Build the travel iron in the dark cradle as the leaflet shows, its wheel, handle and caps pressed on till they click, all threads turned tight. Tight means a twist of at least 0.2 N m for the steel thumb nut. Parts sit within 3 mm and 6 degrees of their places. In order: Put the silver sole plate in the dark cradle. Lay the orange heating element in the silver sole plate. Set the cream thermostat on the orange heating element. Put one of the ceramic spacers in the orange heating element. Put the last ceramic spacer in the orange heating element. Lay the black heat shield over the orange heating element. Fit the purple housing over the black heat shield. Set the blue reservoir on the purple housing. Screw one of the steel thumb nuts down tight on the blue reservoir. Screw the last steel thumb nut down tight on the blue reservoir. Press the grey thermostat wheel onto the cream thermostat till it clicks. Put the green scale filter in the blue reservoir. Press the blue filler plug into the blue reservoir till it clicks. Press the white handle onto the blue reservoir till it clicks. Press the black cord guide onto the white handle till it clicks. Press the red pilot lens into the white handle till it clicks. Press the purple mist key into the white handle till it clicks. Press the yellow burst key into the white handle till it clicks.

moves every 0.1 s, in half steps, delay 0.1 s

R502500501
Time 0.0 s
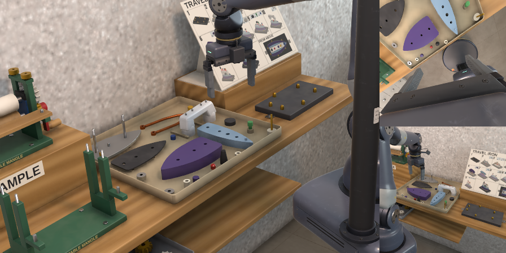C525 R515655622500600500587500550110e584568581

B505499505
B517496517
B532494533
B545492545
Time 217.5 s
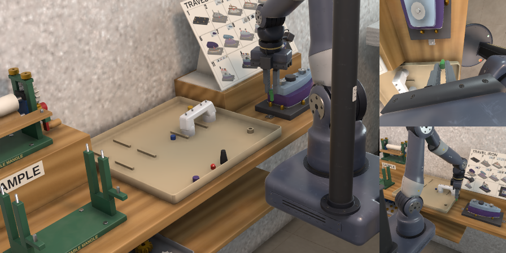C525 R547683682499600500589501453014e572569622

R550482554
R559478568
R556476574500502497500
R542482560
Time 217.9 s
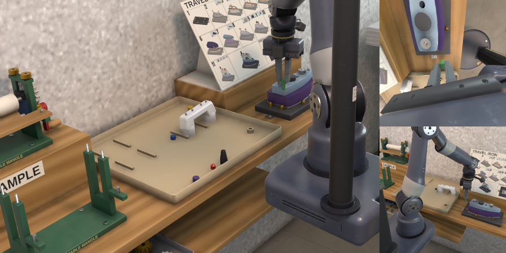C525 R558679694499600500588501453014e573570627

R527488543
R520488539
R522488544
R519488541
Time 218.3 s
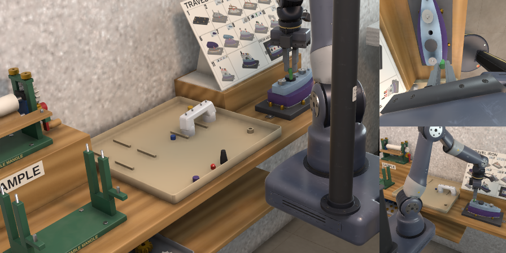C525 R564676705500600500588500453014e575572633

R517490537
R518484545
R521482556
R518498554
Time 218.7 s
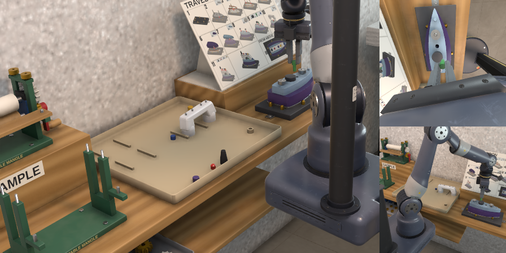C525 R568673715500600500588500453014e575574639

R512518539
R507530521
R503532506
R501522499
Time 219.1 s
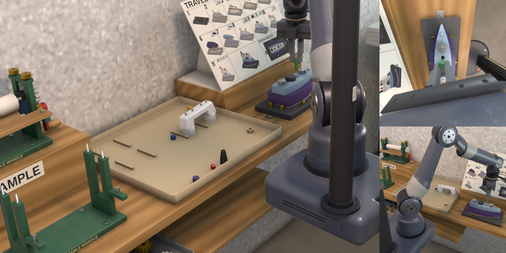C525 R570677722500600500588500453014e576578647

hold
R500500497
hold
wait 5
R501508499
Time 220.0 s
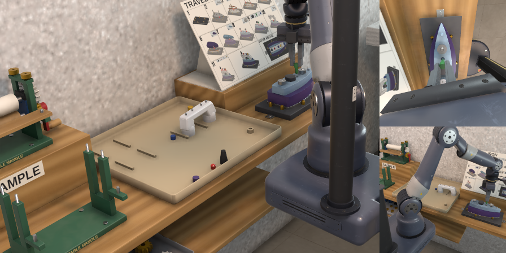C525 R570679722500600500588500453014e576579649

R501516499
R500518500
R499516499
R500510497
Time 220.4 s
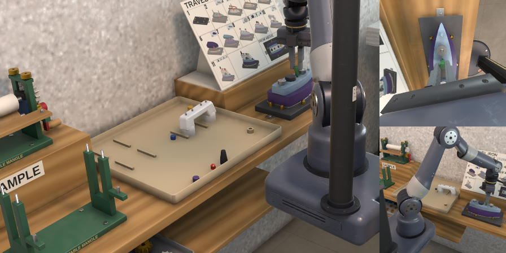C525 R570682722500600500588500453014e576580650

hold
hold
hold
R500508500
R500516500
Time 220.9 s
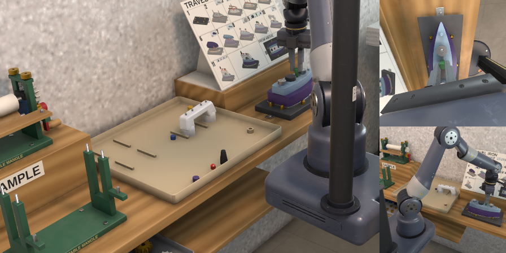C525 R570683722500600500588500453014e576580650

R500520500
R500516497
R500510497
hold
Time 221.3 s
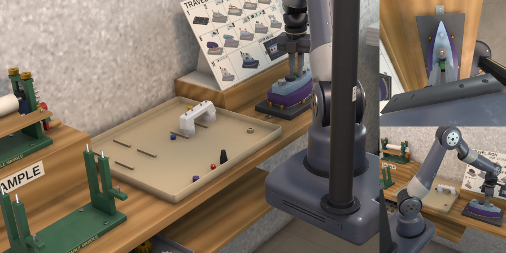C525 R570687722500600500588500453014e576581652

hold
R500500500500500500514
hold
hold
hold
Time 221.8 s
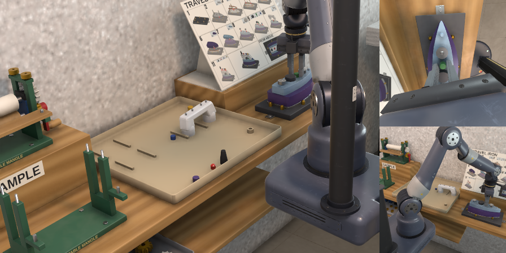C525 R570687722500600500588500453027e576581652

R501490499
R501474499
R493462490
R477456478
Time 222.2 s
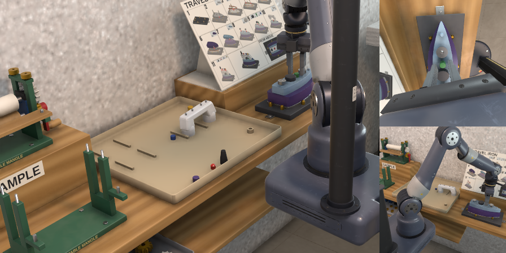C525 R570685722500600500588500453028e576581651

R471464472500500500503
R477482478
R474498475
R460504464
